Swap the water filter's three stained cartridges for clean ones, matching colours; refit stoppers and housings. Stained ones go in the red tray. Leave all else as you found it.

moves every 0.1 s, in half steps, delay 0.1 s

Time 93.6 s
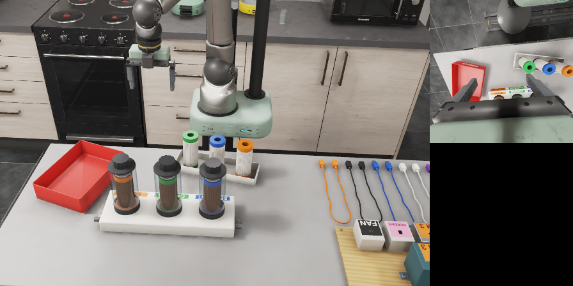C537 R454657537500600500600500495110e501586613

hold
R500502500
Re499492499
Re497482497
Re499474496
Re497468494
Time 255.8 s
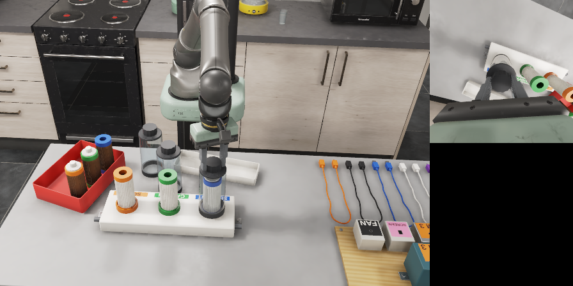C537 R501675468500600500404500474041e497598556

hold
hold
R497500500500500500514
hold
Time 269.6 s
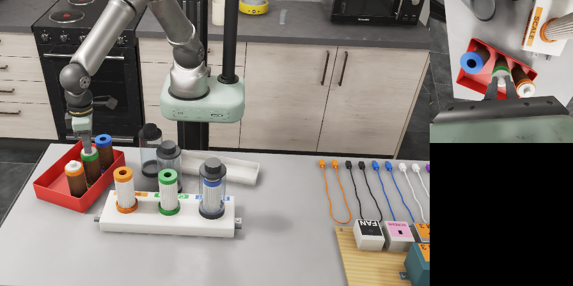C537 R409690502500600500521500402016e452588570

hold
R500496500
R500494500
hold
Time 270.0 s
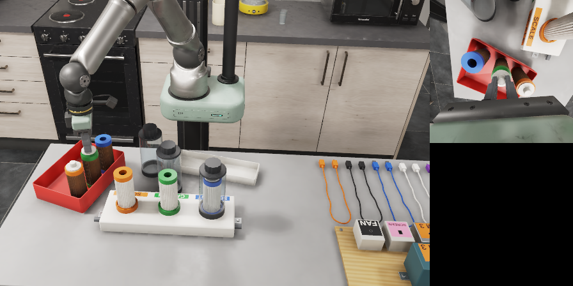C537 R409689502500600500521500402016e452588570

R500496500
R500496500
R500496500
R500496500
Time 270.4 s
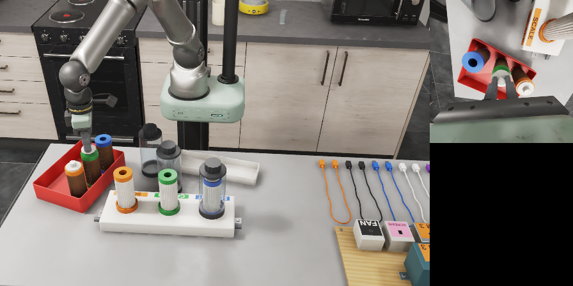C537 R409688502500600500521500402016e453588570

hold
R500496500
hold
hold
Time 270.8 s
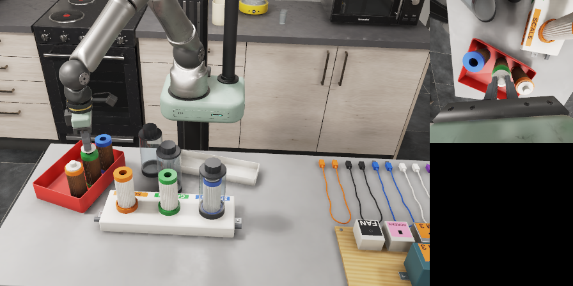C537 R409687502500600500521500402016e453588571

hold
R509486494500490500500
R521472487500480500500
R544466476500476500500
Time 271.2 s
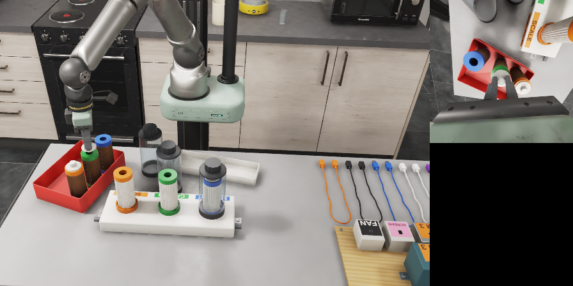C537 R411684501500600500529500404016e454587571

R567468462501476499500
R579472452501476499500
R584476451500476500500
R585478450500476500500
